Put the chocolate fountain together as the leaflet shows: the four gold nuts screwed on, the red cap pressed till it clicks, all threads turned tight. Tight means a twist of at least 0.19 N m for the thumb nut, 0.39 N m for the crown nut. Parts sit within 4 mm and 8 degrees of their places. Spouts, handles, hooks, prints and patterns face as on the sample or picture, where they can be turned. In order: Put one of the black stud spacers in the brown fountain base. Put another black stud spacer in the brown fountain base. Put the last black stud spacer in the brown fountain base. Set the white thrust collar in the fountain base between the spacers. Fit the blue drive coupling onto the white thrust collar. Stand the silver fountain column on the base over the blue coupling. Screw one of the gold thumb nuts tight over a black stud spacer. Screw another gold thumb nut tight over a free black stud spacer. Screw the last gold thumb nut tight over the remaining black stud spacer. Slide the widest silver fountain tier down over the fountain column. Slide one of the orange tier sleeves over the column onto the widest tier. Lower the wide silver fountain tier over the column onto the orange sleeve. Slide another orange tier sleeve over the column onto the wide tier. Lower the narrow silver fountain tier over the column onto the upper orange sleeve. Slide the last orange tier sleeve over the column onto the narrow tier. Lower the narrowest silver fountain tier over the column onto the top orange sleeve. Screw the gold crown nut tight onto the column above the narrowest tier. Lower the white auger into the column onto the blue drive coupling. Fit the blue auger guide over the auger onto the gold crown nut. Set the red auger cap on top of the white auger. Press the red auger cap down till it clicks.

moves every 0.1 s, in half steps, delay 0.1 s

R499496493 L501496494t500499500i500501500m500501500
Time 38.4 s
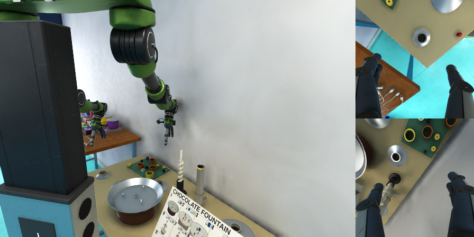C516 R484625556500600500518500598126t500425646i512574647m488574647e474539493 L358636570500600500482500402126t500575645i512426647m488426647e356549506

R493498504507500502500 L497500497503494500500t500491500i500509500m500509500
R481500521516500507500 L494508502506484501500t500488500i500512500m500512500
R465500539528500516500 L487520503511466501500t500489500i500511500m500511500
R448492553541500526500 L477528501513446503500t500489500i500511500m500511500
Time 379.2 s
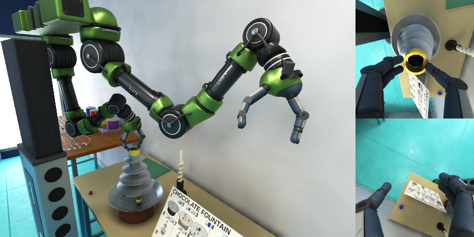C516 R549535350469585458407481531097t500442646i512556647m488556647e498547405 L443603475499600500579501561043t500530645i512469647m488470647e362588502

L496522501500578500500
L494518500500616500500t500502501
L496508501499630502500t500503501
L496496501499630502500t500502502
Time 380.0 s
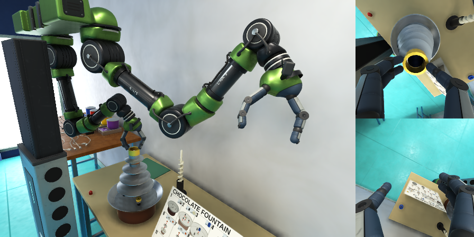C516 R550535351469585458407481531097t500442646i512556647m488556647e498547405 L443604476500600501600500504045t500532646i512470647m488470647e357589506

L496500499501374498500t500499500
L498506499501374498500t500499499
L498514499501432498500
L500522500501508498500t500499499
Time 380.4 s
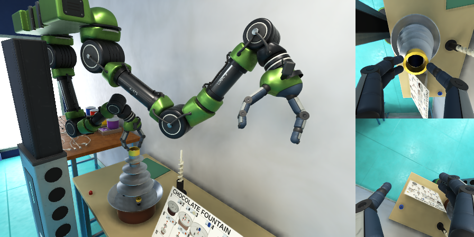C516 R549535350469585458407481531097t500442646i512556647m488556647e498547405 L443604475499600500579500561045t500532646i512470647m488470647e362588502

L497520501500578500500
L496518501500616500500
L496506501499630502500
L496492501500630500500t500497501
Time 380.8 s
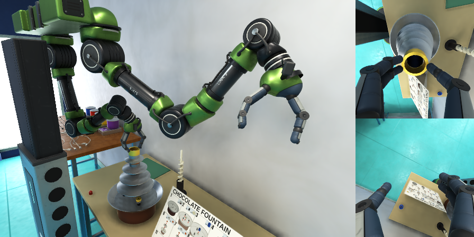C516 R550535350469585458407481531097t500442646i512556647m488556647e498547405 L443605475500600500584500554047t500533645i512468647m488469647e360589504

L498480499499572497500
L497478497499494497500t500493500
L495484496499426497500
L495492496501388498500t500495500
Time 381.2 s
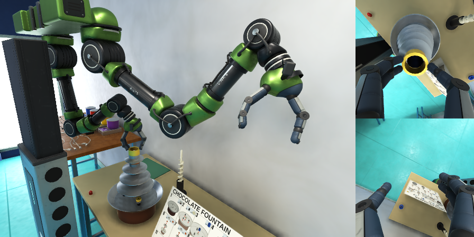C516 R550535351469585458407481531097t500442646i512556647m488556647e498547405 L443604476499600500600500504047t500533646i512469647m488469647e356589506

L498500499501372498500t500499500
L500504500501372498500t500501500
L500514500501430498500t500502500
L500522500501510498500t500502500
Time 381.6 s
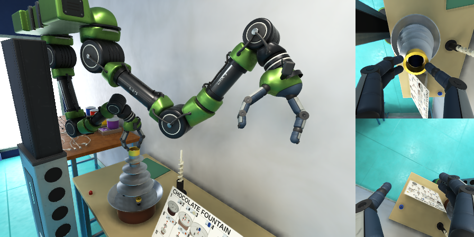C516 R549535350469585458407481531097t500442646i512556647m488556647e498547405 L443603475499600500579501562043t500529646i512469647m488470647e362588502

L496524501500578500500t500503500
L494520500499616502500
L494510500499632502500t500505501
L496496501499634502500
